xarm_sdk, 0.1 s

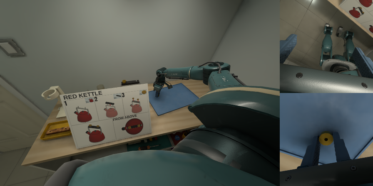R 476 -485 25, 2 0 -100, -43 91 0, 27. L 357 215 499, 0 0 -100, 0 -100 0, 110. Base. Head -34 43. Camera 98 -47 565, 60 -41 -68, -57 -82 0
right.set_servo_cartesian([476.2, -484.7, 25.4, -179.8, 1.0, -154.8])
right.set_gripper_position(205)
left.set_servo_cartesian([356.8, 215.4, 498.9, 180.0, -0.1, 0.1])
left.set_gripper_position(850)
base.move(0.0, 0.0, 0.0)
head.move(-34.4, 43.0)

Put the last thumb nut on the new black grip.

right.set_servo_cartesian([476.2, -484.8, 24.4, -179.8, 1.0, -154.9])
right.set_gripper_position(121)
base.move(0.0, 0.2, 0.0)
